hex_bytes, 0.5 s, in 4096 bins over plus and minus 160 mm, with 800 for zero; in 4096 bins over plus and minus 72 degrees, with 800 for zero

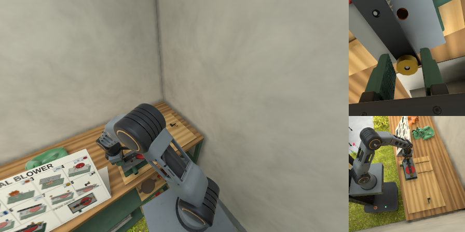R -304 631 319, 1 100 1, 34 0 -94, 35. Base. Camera 737, 0 67 74, 100 0 0

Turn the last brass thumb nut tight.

7F87FB7F780D7FA1D8A06800800800
